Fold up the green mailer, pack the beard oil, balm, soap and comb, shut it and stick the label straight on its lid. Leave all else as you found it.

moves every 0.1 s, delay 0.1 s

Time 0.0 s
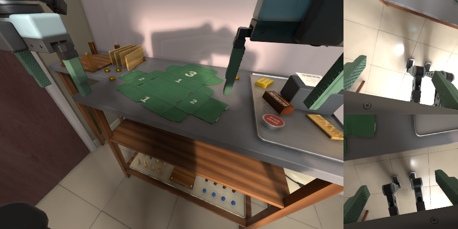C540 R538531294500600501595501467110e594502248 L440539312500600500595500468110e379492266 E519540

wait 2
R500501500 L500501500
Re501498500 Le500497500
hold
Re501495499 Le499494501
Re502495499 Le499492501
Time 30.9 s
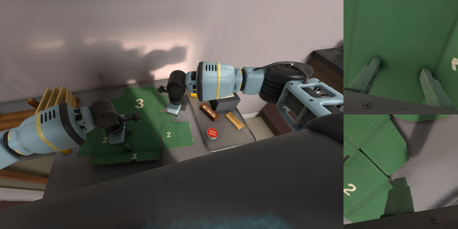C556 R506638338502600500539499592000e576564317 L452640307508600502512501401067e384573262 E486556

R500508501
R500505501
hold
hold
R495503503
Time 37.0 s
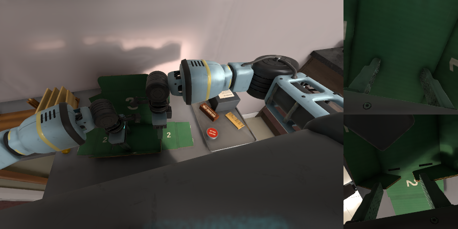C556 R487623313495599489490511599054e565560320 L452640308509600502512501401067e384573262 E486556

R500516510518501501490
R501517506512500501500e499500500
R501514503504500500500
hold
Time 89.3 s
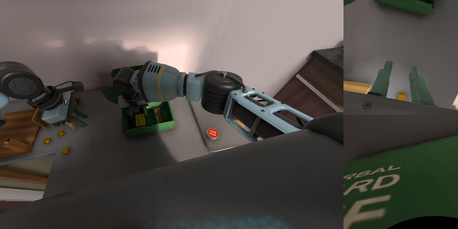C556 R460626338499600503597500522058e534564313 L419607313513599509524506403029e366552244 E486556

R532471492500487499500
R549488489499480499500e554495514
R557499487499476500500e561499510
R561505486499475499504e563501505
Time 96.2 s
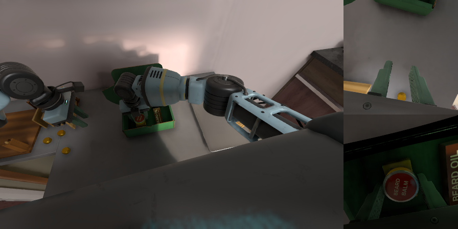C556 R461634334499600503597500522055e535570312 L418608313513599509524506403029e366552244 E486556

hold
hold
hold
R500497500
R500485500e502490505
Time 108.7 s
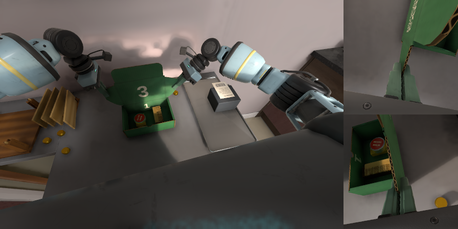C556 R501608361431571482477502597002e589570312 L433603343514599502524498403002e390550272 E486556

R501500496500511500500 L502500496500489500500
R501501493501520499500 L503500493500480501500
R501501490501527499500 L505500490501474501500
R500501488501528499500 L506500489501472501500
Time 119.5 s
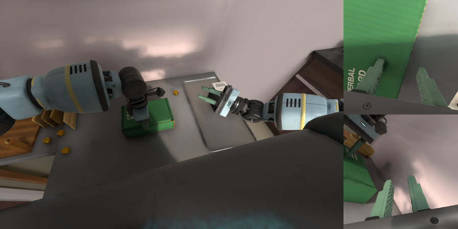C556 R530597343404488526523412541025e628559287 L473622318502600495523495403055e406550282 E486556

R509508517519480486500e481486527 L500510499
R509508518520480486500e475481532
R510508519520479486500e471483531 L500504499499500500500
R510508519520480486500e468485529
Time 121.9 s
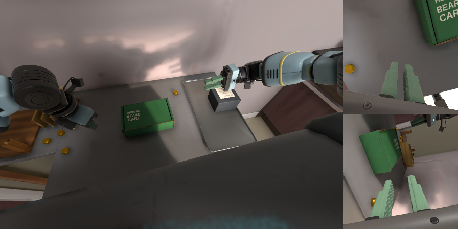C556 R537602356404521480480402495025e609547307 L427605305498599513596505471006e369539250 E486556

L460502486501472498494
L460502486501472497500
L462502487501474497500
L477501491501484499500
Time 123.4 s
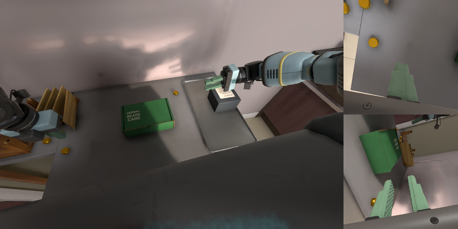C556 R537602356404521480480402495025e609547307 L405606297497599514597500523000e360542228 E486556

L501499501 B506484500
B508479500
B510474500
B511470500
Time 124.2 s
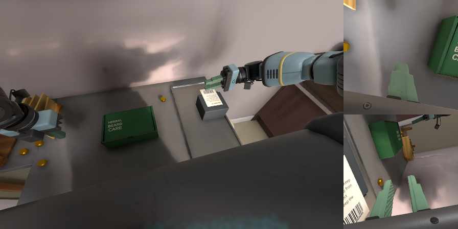C556 R537602356404521480480402495025e607547305 L405605297496599514597500523000e358542227 E486556

B514465499
B513466500
B512468500
B511471500
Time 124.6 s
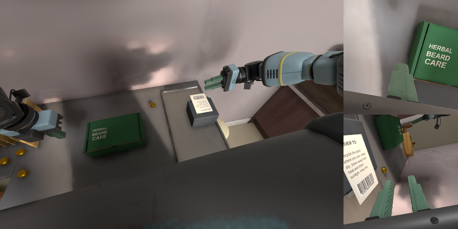C556 R537602356404521480480402495025e607547305 L405605297496599514597500523000e358542227 E486556

B510475500
B508480500
B506484500
B504489500
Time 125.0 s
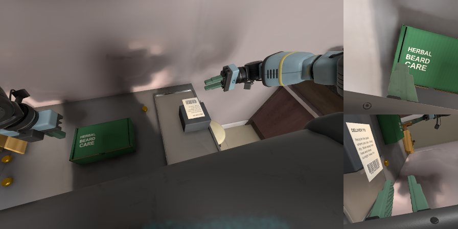C556 R537602356404521480480402495025e608547306 L405605297496599514597500523000e360542228 E486556

hold
hold
hold
hold
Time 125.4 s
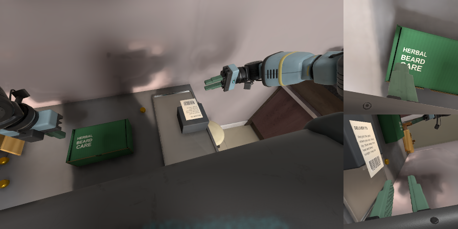C556 R537602356404521480480402495025e609547307 L405606297497599514597500523000e360542228 E486556

hold
R499519498
R497537495
R493542494
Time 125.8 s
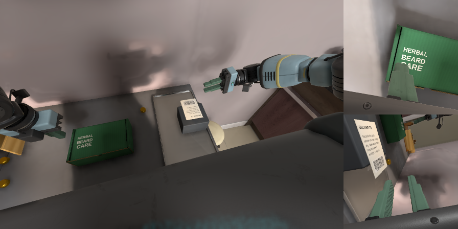C556 R536610355404521480480402495025e606551308 L405605297496599514597500523000e360542228 E486556

R490535495499501500500
R485523495
R481510495
R479503495
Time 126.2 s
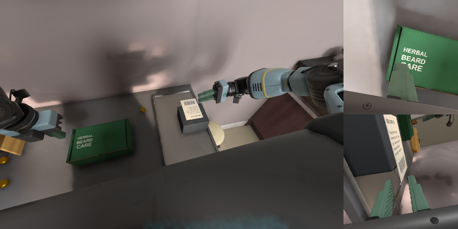C556 R531620353404520480480402496025e602557309 L405605297496599514597500523000e360542228 E486556

R480502495500500500488
R488501497
hold
R500500500
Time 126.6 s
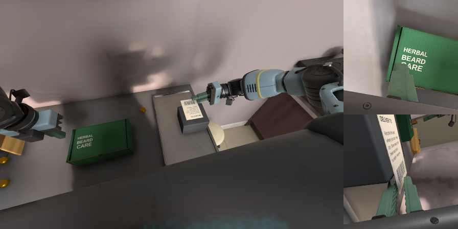C556 R525621351404520480480402496013e600558310 L405605297496599514597500523000e360542228 E486556

R500500500500500500487
hold
hold
hold
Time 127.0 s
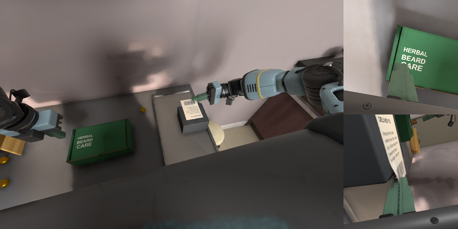C556 R525620351404520480480402496000e600558310 L405605297496599514597500523000e360542228 E486556

hold
R500502500501500499500e497496502
Re494492505
Re492491506
Re491492505
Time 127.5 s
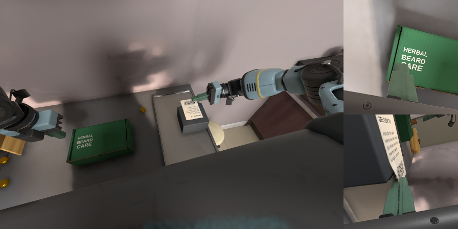C556 R524620351404520480480402496000e599556311 L405605297496599514597500523000e360542228 E486556

Re491492505
R500496500
R500489500e507491498
R500476500e513485495
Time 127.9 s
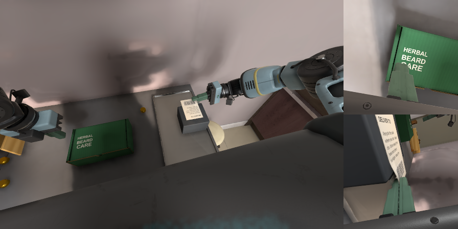C556 R525620351404520480480402496000e596552313 L405606297496599513597500523000e360542228 E486556

R500467501
R494467497500504500500
R485473490500509500500 L499501500
R474481483501515502500
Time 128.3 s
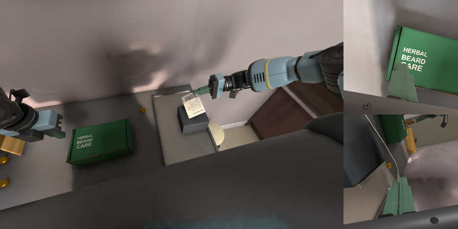C556 R522606350403521485480402497000e605542309 L405606297497599514597500523000e360542228 E486556

R465490478501520503500
R467497479501519501500
R474499483501516501500
R478499486500513501500
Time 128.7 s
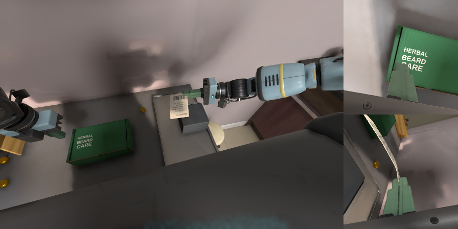C556 R510602343402518508482402500000e613544304 L405606297497599514597500523000e360542228 E486556

R480500487500512501500
R485499490501509501500
R491501493500506501500e505527490
R493500495500505501500e502522492
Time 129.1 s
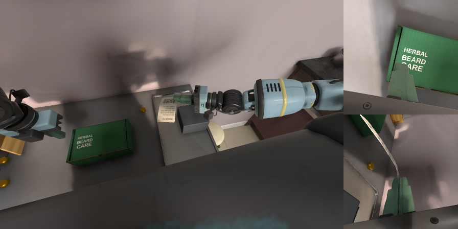C556 R501601337405517525483401502000e618558298 L405606297497599514597500523000e360542228 E486556

R492500496501505501500e501520493
R493499496501504500500e499518494
R492500494500503500500e498514496
R492499494500504501500e495504503 L500500499
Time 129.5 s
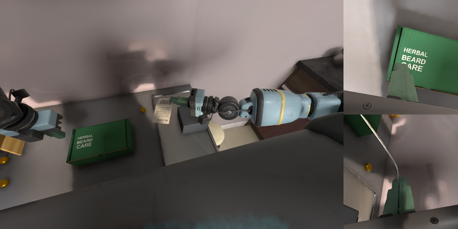C556 R498601335407516532484401503000e618568295 L405605297496599514597500523000e360542228 E486556

R492499495500505501500e493494509
R493501496500505500500e492492511 L499500500
R493500496501504500500e492494509
R493501495501504500500
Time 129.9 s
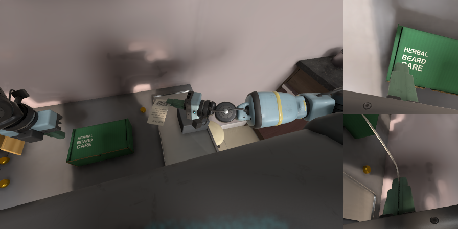C556 R495601333409515538485401504000e616566298 L405605297496599514597500523000e360542228 E486556

R483500490501510501500e480507513
R469502482501518501500e463527517
R460504476501522501500e447550512
R459505474501523501500e435560503
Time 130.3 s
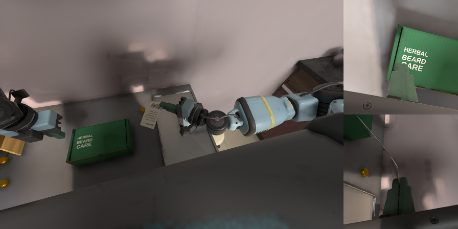C556 R487601328416513552487401504000e606570303 L405605297496599514597500523000e359542228 E486556

R460506474501524502500e423560496
R460505474501525502500e416553488 L500500500500499500500
R459507474501525502500e412547477
R459507475502524502500e413537467
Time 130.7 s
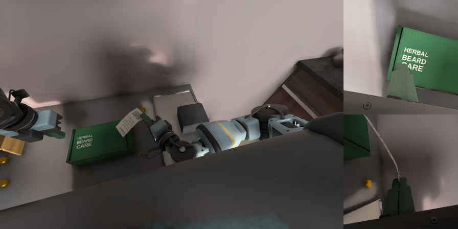C556 R467604316442511581492401507000e564599299 L405605297496599514597500524000e360542228 E486556

R460507475502524502500e417527460 L499500499
R460505475502524503500e422522448
R471504480501517502500e446516453
R488502490500507501500
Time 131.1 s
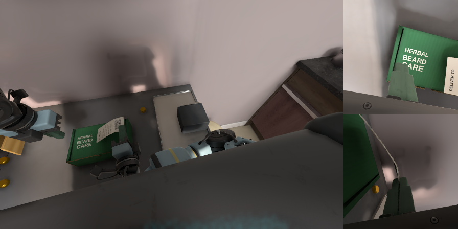C556 R451607306471507595497400507000e538608284 L405605297496599514597500524000e360542228 E486556

hold
hold
R500502500500500500500 L503501501
R499509499500501500500e501506490 L519505505
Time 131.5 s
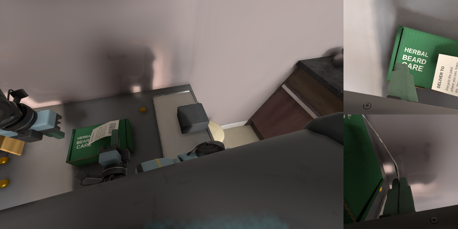C556 R448608304477507597499400507000e532610278 L405605297496599514597500524000e359542227 E486556

R499517499500502500500e502511483 L537509509
R501520500500502500500e501509485 L546511512500501500500
R501519499500502500500 L545512512
R499515499 L538517510
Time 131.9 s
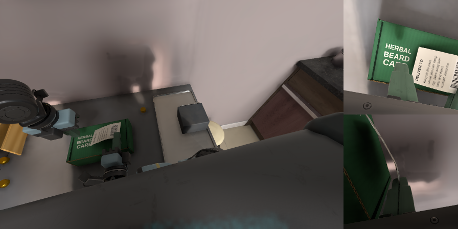C556 R448614304479507598499400507000e533613273 L418608300496599514597500523000e364543239 E486556

R499512499 L530521508
R500506500 L517515504
L506505501
hold
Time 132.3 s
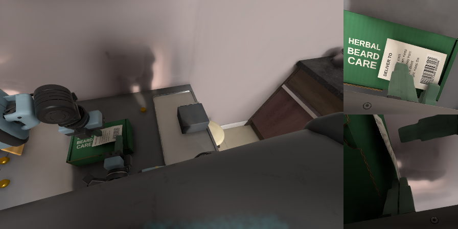C556 R448619303480507598499400507000e533614271 L431616303497599514597500523000e370547251 E486556

hold
hold
hold
L500507500
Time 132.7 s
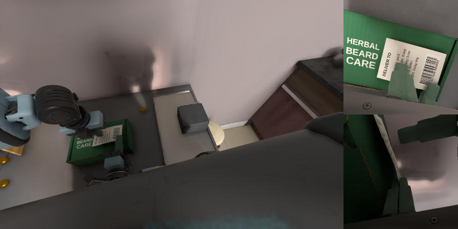C556 R448619303480507598499400507000e533614271 L432616303497599514597500523000e370547251 E486556

L499514500
L499516500
L500513500e502503502
L500509500
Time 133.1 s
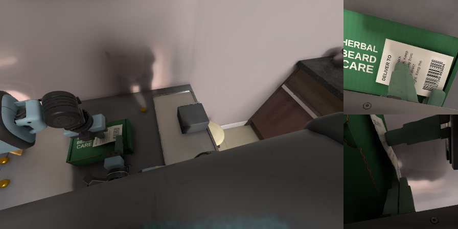C556 R448619303480507598499400507000e533614271 L431621304497599514597500523000e371550252 E486556

L500507500
hold
hold
hold
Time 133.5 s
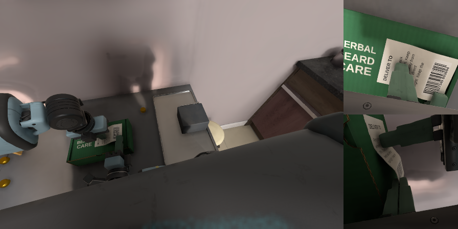C556 R448619304480507598499400507000e533614271 L431623304497599514597499523000e371550252 E486556

R500498500500500500510
R500497500500500500512
R499497500
R499498498 L500503499
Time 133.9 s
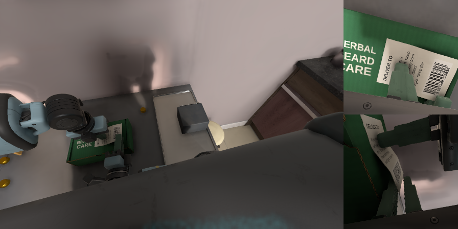C556 R448618304480507598499400507012e532614272 L431623304497599514597499523000e371550252 E486556

R501498491
R503499484e502507489
R504501482e503510483
R504503484e503508484
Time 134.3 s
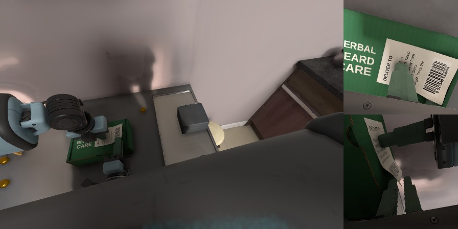C556 R449618298480507598498400507012e533616267 L432623304497599514597500523000e371550252 E486556

R502505489
R501507494
R500506498
L500503499499500500518
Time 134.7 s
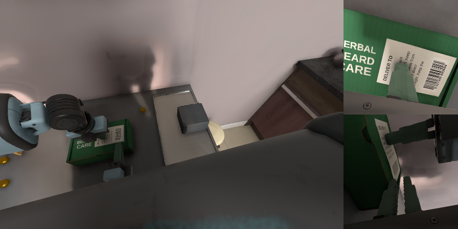C556 R450620295480506598499400506011e534617265 L431623304497599514597500523000e371550252 E486556

L501503500
L506503501500501500531
L508503501
L509504500499501499524
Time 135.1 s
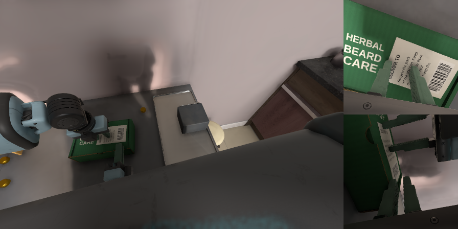C556 R450620295481506598499400506010e534617264 L432623304496599514597501523035e371550253 E486556

L508503500
L507503501500500499523
L506503501
L505503501500500500522
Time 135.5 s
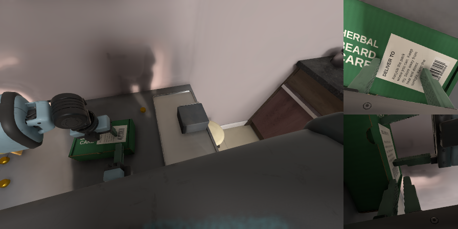C556 R450620295481506598499400506010e533617264 L434623304497599514597500523072e372551254 E486556

L505503501
L506503501
L504503501
hold
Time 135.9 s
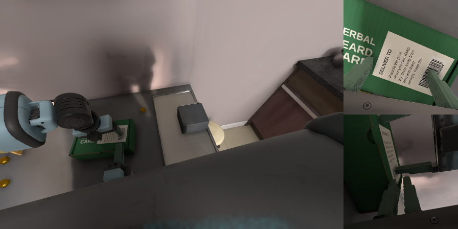C556 R450620295481506598499400506011e533617264 L436623305497599514597499523089e373551256 E486556

hold
hold
R500497500 L500491501
R500490498e501502496 L499479500
R500485497e502504491 L493472499
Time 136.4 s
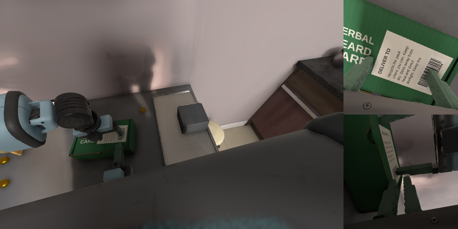C556 R450619294480507598498400506012e534617264 L436622304498599514597499523090e373551256 E486556

R501485495500500500508e501503492 L485474496
R502487493500500500500e500501495 L472481493
R502487490500500500513e500502493 L462487491
R502489487e498500497 L458490490
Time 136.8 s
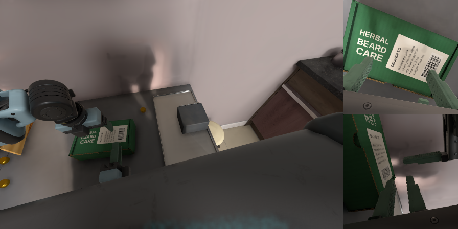C556 R450613292480507598499400507020e534619261 L429611303497599514597500523090e369545249 E486556

R502490486e495496505 L461491490
R502494492e494493512 L476495494
Re494493515 L492499498
R500500500500500500510e494492516
